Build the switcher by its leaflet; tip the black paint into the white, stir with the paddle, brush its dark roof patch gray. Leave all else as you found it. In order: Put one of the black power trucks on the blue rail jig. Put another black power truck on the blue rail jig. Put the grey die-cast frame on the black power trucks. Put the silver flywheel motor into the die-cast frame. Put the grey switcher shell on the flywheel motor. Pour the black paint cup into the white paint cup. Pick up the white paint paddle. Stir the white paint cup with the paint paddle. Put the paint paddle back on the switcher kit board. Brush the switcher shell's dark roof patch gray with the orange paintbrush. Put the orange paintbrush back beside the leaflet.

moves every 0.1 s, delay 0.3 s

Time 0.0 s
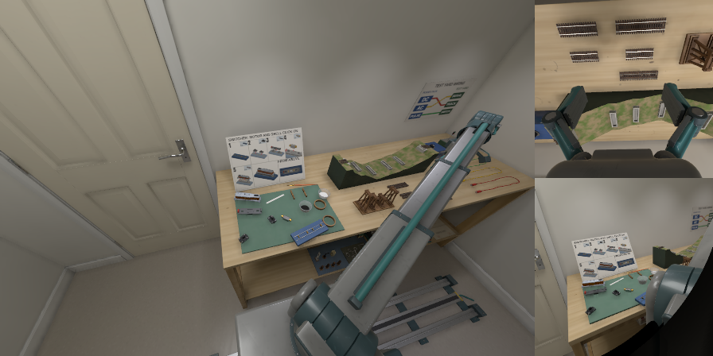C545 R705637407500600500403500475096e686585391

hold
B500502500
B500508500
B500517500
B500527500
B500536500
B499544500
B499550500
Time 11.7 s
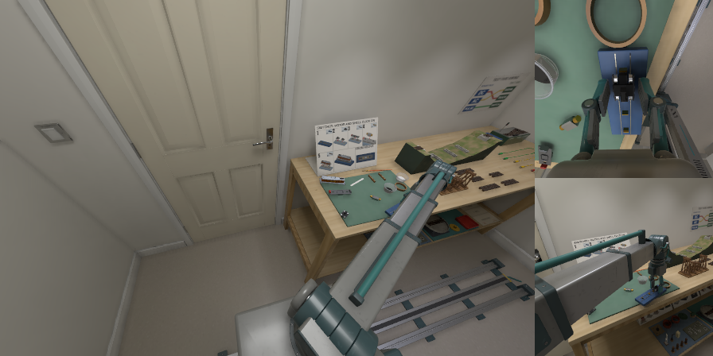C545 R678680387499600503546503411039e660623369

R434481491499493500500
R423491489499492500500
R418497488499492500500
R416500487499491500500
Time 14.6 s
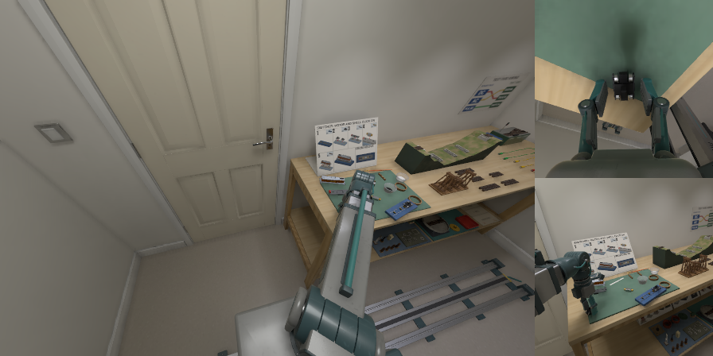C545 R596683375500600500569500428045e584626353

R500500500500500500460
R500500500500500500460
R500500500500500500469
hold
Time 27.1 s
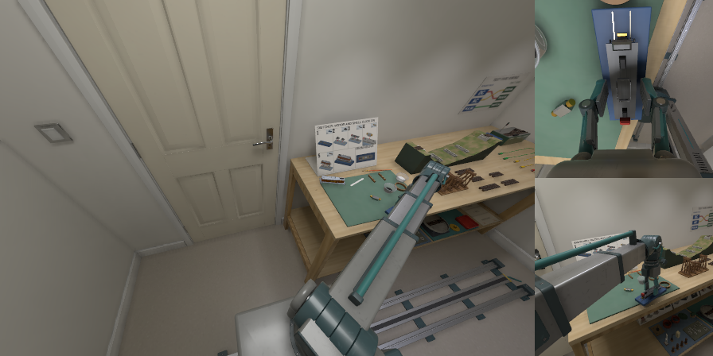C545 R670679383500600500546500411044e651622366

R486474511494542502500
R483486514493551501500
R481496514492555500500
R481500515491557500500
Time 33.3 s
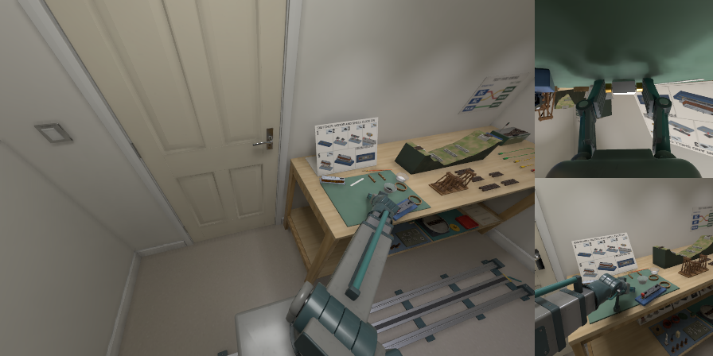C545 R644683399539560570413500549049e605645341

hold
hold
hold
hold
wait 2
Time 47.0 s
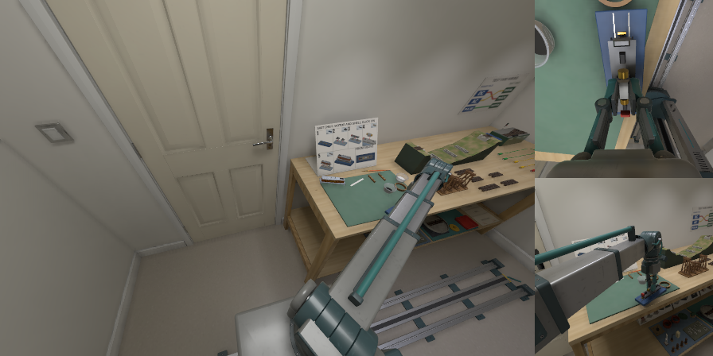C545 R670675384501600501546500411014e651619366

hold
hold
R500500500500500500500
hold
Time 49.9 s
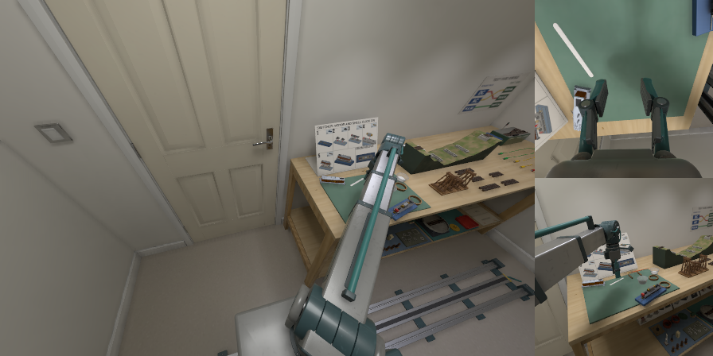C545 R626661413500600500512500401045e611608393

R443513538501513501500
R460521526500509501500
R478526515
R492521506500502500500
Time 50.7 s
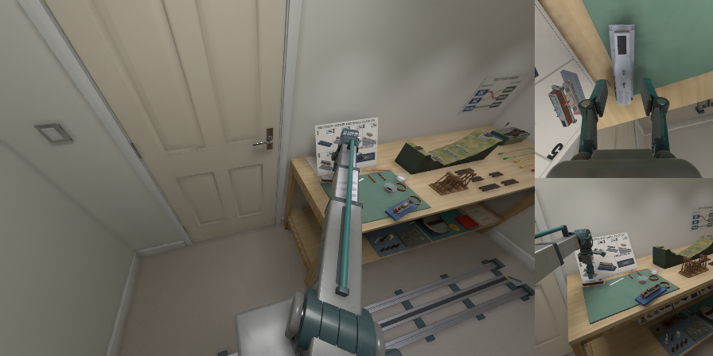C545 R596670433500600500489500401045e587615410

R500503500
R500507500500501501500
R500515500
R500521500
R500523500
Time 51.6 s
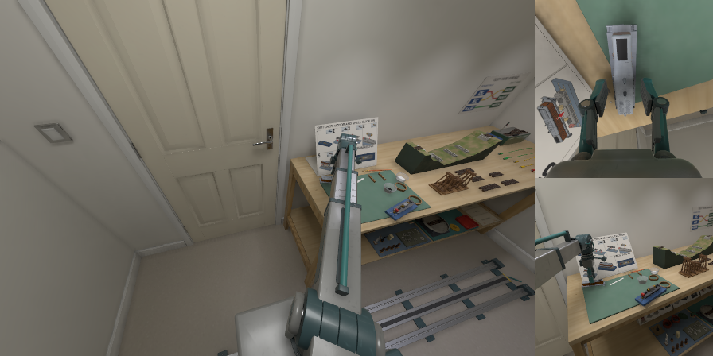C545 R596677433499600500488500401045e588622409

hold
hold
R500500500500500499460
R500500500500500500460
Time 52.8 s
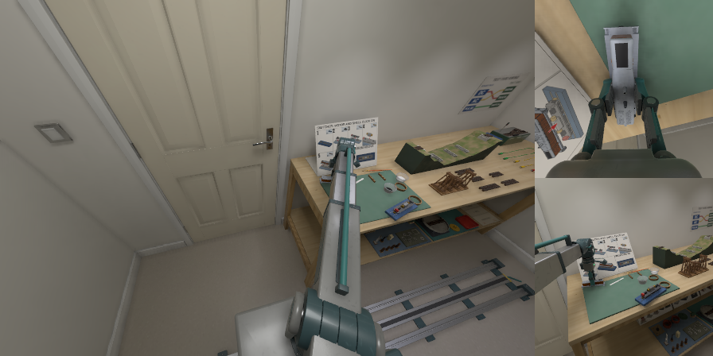C545 R596680433499600500488500401026e588624409

R500487500
R501473500500501500500
R505454497500505500500
R512446492500512500500
R528455481500527500500
R543473470500542500500
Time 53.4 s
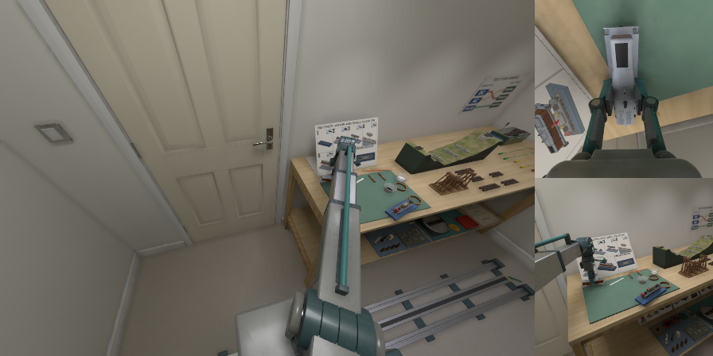C545 R596675433500600500487500401025e588618409

R554490463500553500500
R559498460500558500500
R559500459499559500500
R560500459499559500500
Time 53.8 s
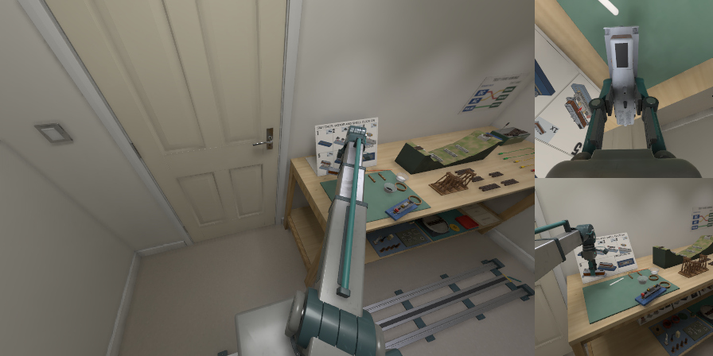C545 R605662427500600501456500410025e598608402

R559500459499559500500
R560500460500559500500
R559501460500559500500
R560501460499559500500
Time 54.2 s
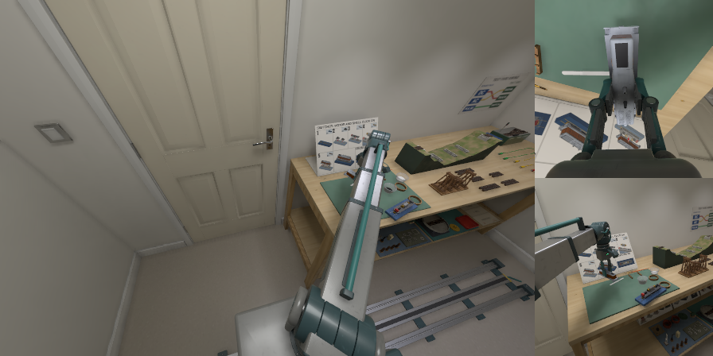C545 R625662413499600500410499457025e615608390

R559501459499559500500
R559500459499559500500
R558500460499558500500
R556502463499555500500
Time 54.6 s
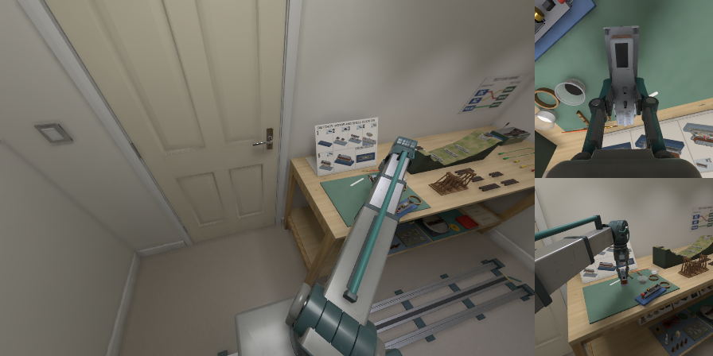C545 R645662400499600501403499523025e632608379

R545509470499544499500
R531514479500532499500
R516513488500517499500
R507507495
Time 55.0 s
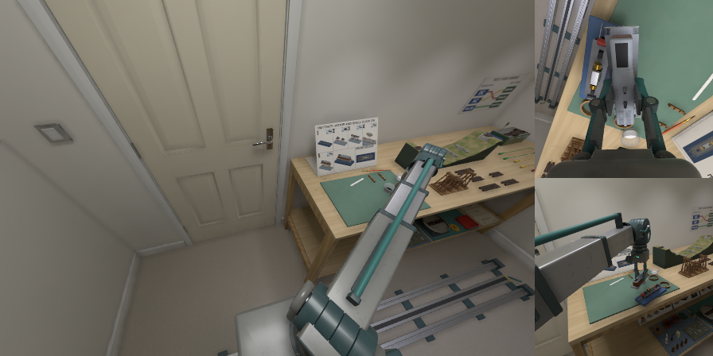C545 R664662387499600500436499577025e648609369

R502503498500502500500
hold
R500500500
hold
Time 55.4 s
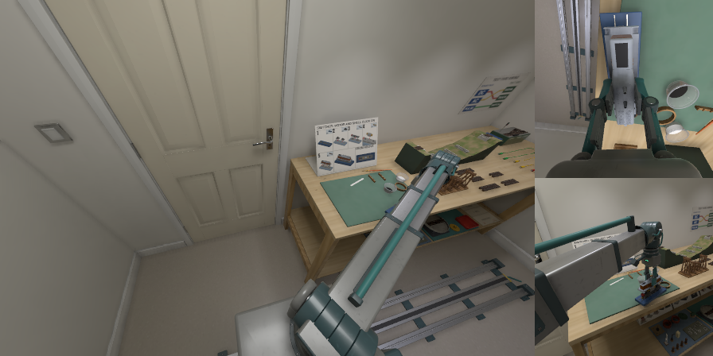C545 R670666383500600500454500589025e651611366

R500504501
R500511500
R500517500
R500520500
R500517500
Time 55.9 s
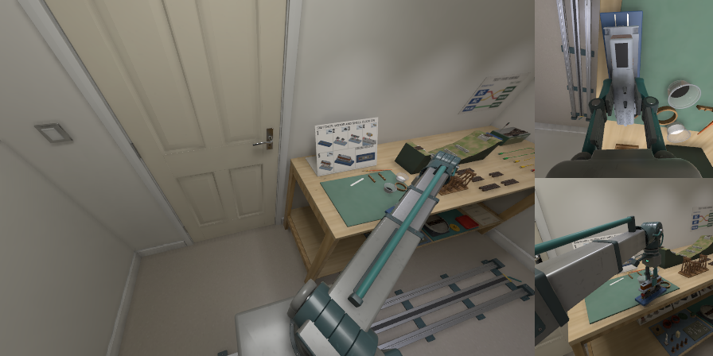C545 R670667383500600500454499589025e651613366

R500514500
R500512500
R500512500
R500512500499500500500
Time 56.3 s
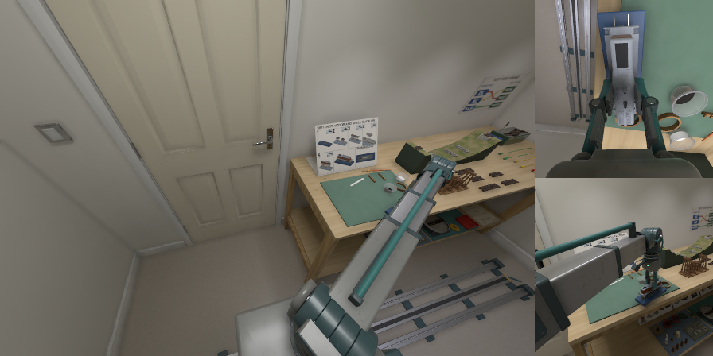C545 R670673383500600500454499589025e651618366

R500512500
R500509500
R500504500
R500502500
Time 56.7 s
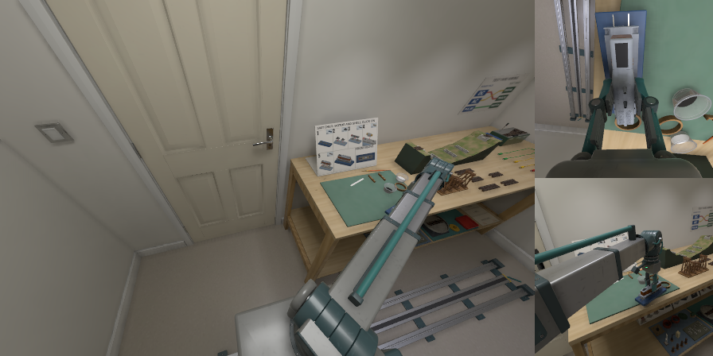C545 R670674383500600501454500589025e652619367

hold
R500501500
hold
hold
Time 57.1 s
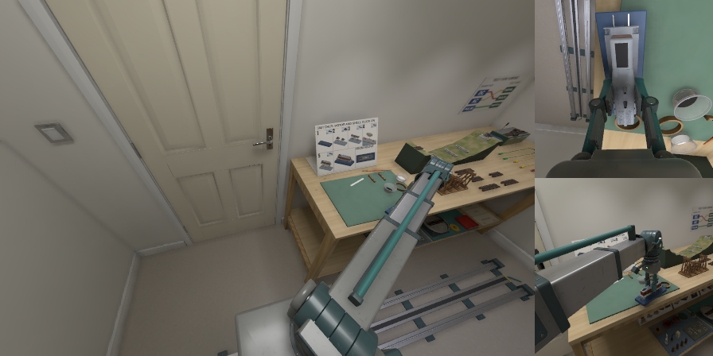C545 R670674383500600500454500589025e651618366

R500500500500500500500
hold
hold
hold
R500500500500500500513
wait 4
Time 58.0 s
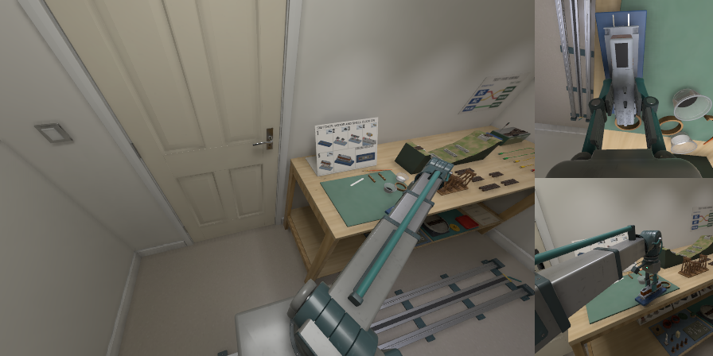C545 R670674383500600500454500589032e651618366

hold
R500489500
R500477502500501499540
R501467513500506489540
R501465527501512478540
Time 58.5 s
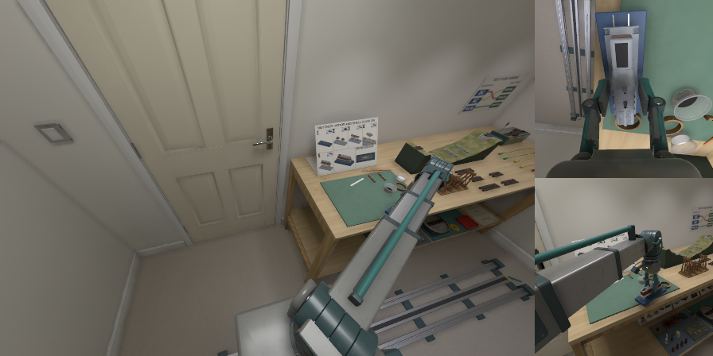C545 R670673383500600500454500589039e651618366

R500474542503518465539
R500484552506521458500
R500492556509522453500
R500497558512520452500
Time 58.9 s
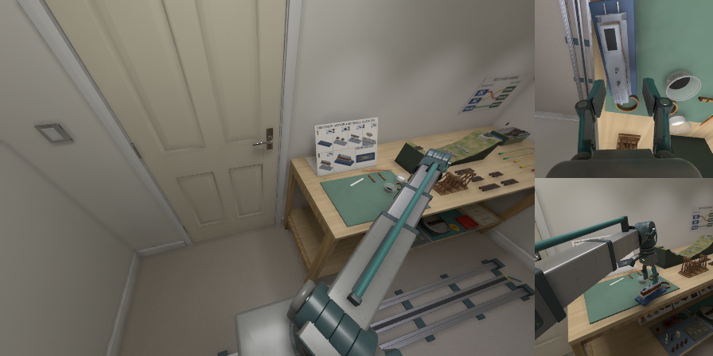C545 R670663390520598500465507593063e642610372

R499507554513517455500
R499517547513513461500
R499526532510508473500
R499528517506504485500
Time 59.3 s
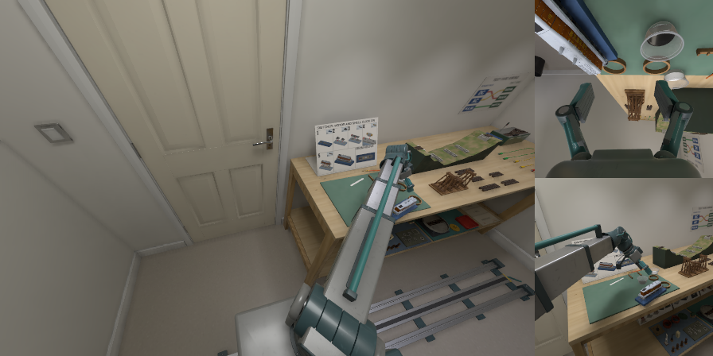C545 R670661408566575499493508599080e619620388

R499521506
R500512501
hold
hold
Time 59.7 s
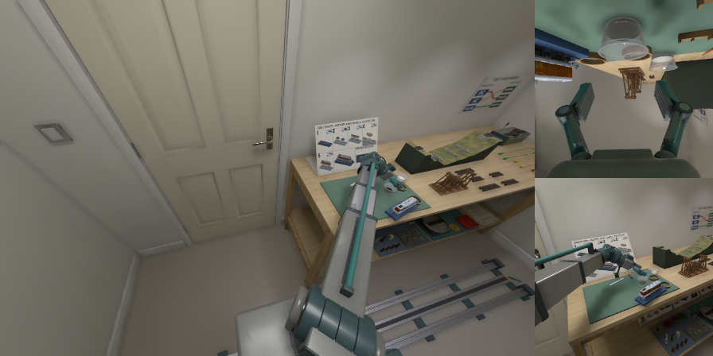C545 R670669416582558499501500600080e611635395

hold
R500503500
R499507500
R499514500
R500520500
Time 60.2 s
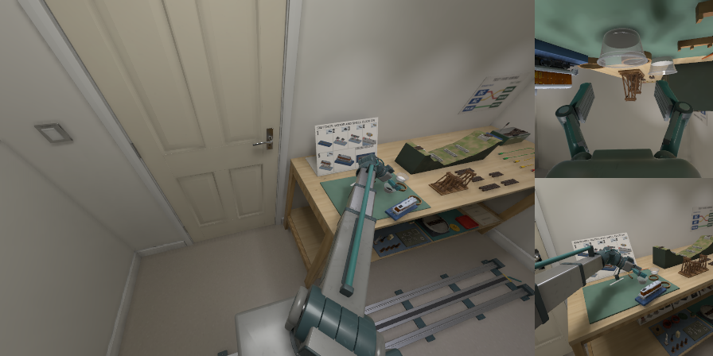C545 R670671416582558499501500600080e611636395

R500522500
R500520500
R500516500
R500511500
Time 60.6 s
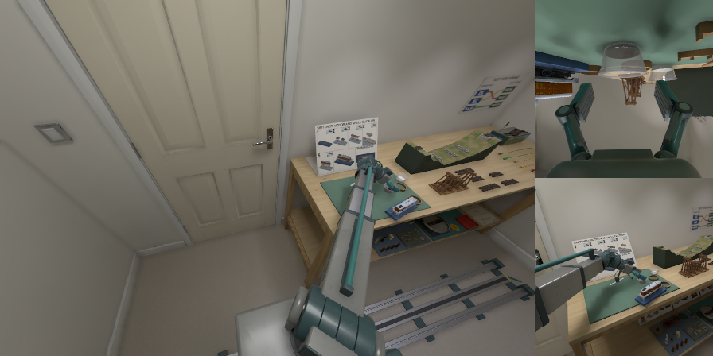C545 R670676416582558499501500600080e611641395

hold
hold
hold
R500500500500500500473
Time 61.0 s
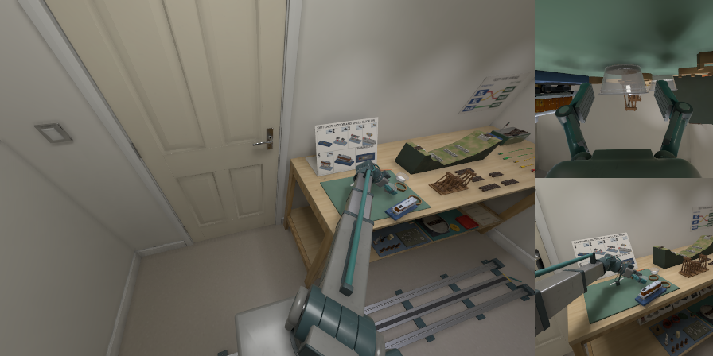C545 R670680416582557499501500600080e611645395

hold
hold
hold
hold
hold
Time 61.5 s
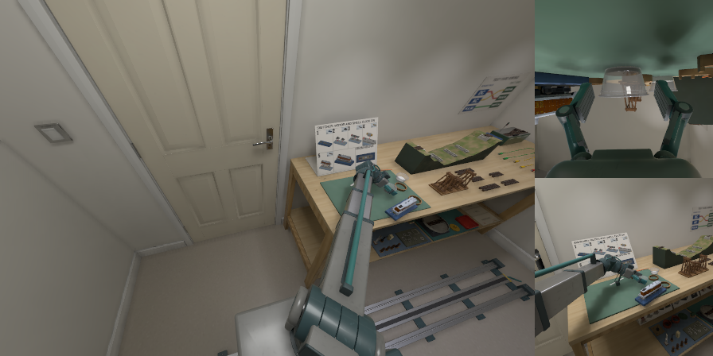C545 R670681416582557499501500600072e611645395

hold
R500500500500500500496
hold
hold
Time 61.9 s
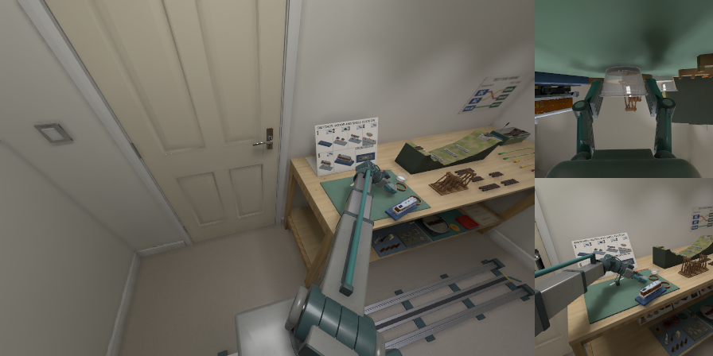C545 R670680416582557499501500600054e611645395

hold
hold
R501493502
R502486507
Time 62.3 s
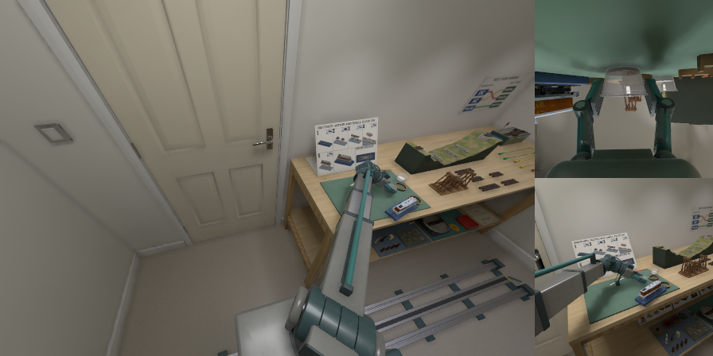C545 R670680416582557499501500600054e611645395

R506481518501501502500
R509483531501502503500
R513487542502503504500
R515491547502504504500
R515491549502504504500
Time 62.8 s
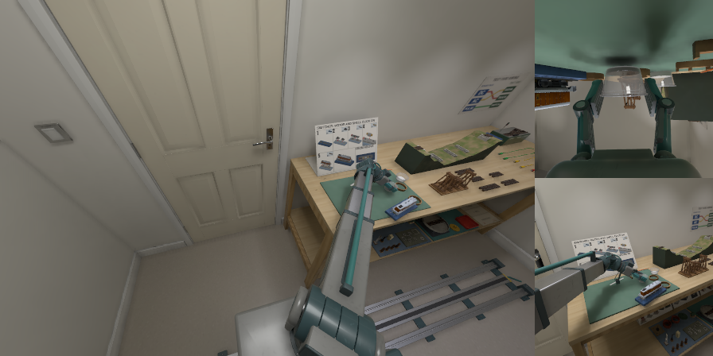C545 R671676419581558499502499600054e613640399

R515493548502504504500
R513494543501503503500
R512495536501503502500
R508495527501502502500
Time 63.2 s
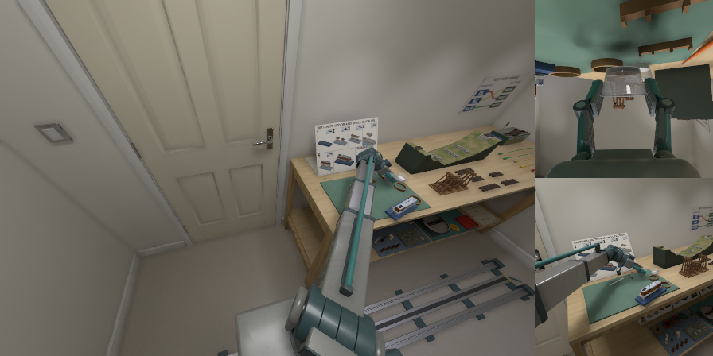C545 R675673434578562497506497600054e620636416

R506497519
hold
hold
R501500501
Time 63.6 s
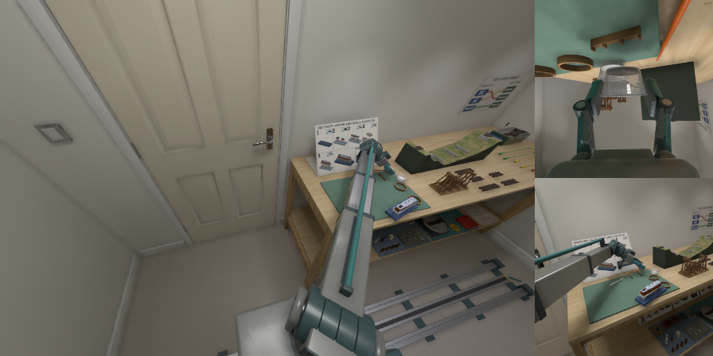C545 R679671446576564495509497599054e624633427

hold
hold
R502499498503500504500
R504498496506500510500
R509497492511501517500
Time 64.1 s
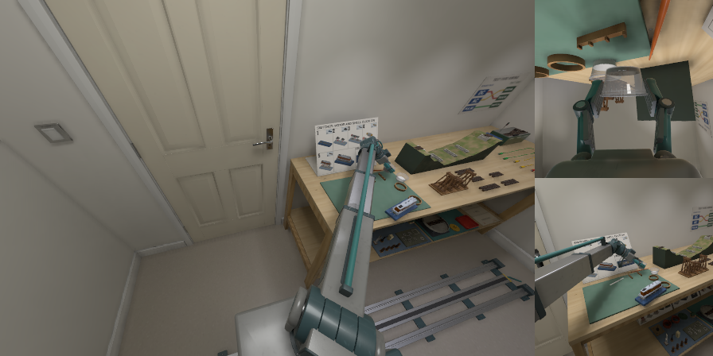C545 R680671448576565495510496599054e625633428

R514497491514500523500
R517497490517500529500
R518498489519500532500
R518499489520500533500
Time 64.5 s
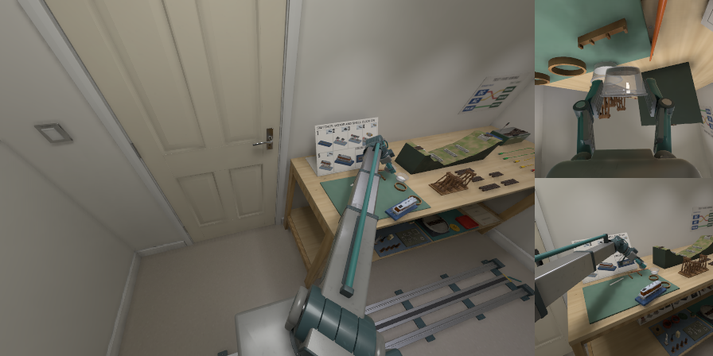C545 R682670446565576501511488599054e632627423

R517500490519500532500
R516501491519500531500
R514502492518500530500
R512502493517500528500
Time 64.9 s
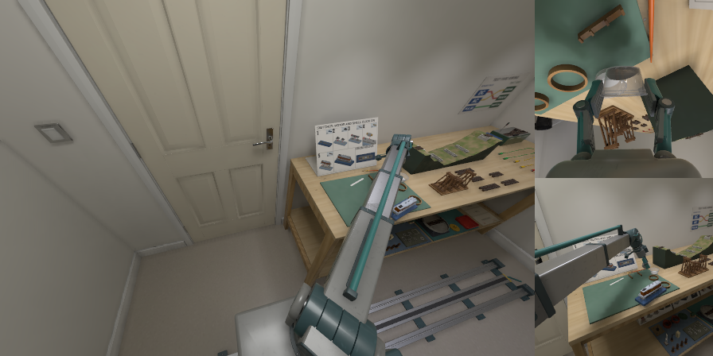C545 R688670442535592520519473594054e653619411

R509502495515499526500
R507501496514499524500
R506500497513500522500
R506499496513500522500
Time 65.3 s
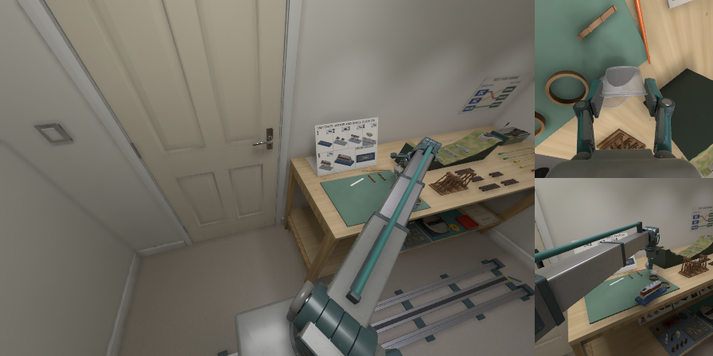C545 R692671440504592538529463588054e672619401

R506498496512500521500
R506498497512500520500
R505498497512500519500
R505499497511500519500
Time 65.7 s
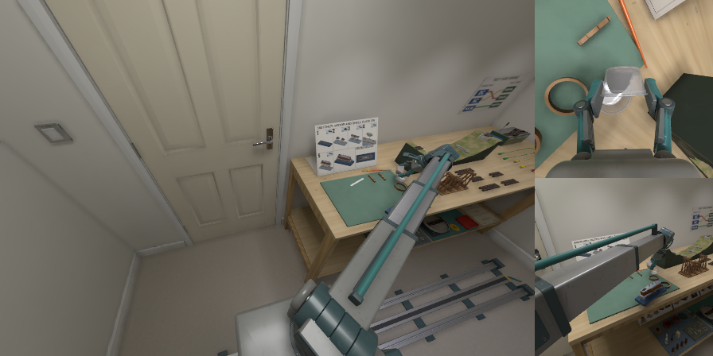C545 R694671439482584551539459582054e686623393

R505499496511500519500
R505500497511500519500
R506500497511500518500
R505500497511500518500
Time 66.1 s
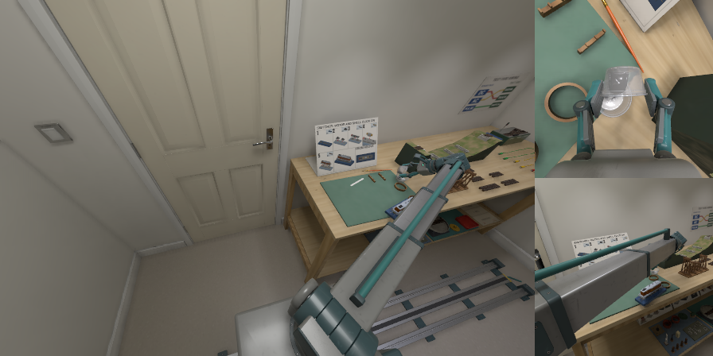C545 R695670438465571561548458577054e696629388

R505501497511500518500
R505501497510500516500
R503501498508500513500
R502501499505500508500
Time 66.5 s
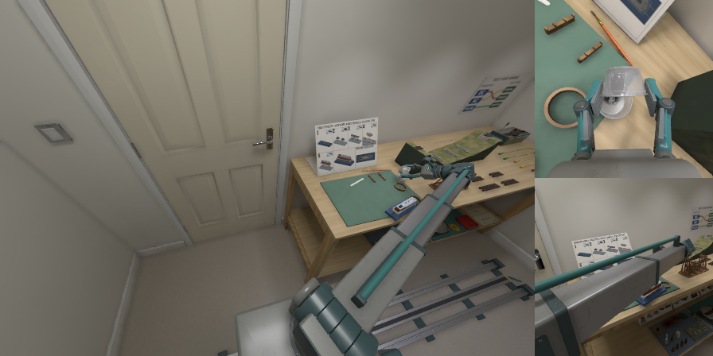C545 R697670437452554569557460572054e704638383

hold
hold
hold
hold
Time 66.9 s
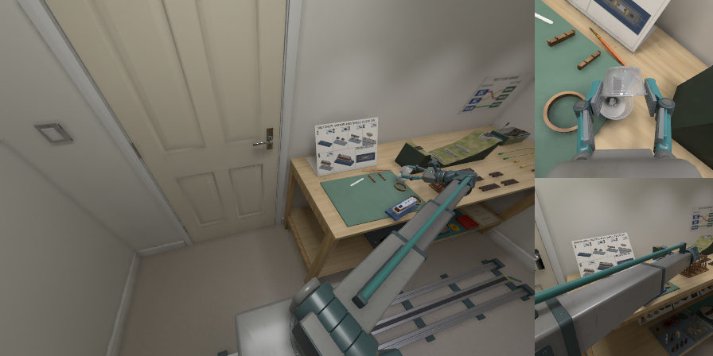C545 R698670436446543572562462569054e708644381

hold
hold
R498499501495500492500
R495499503489500483500
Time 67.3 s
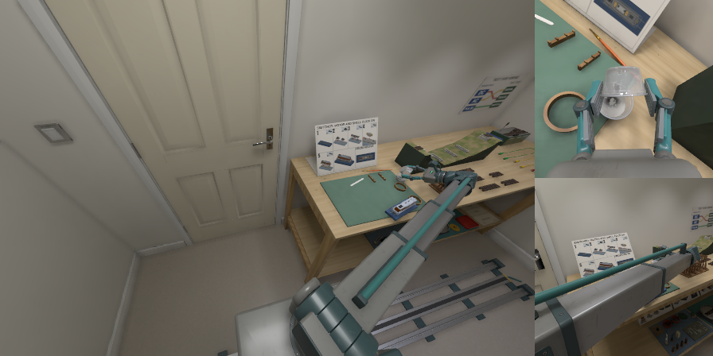C545 R698670436446543572562462569054e708644381

R491499505482500471500
R489500506478500462500
R488502507474500457500
R488503507473500454500
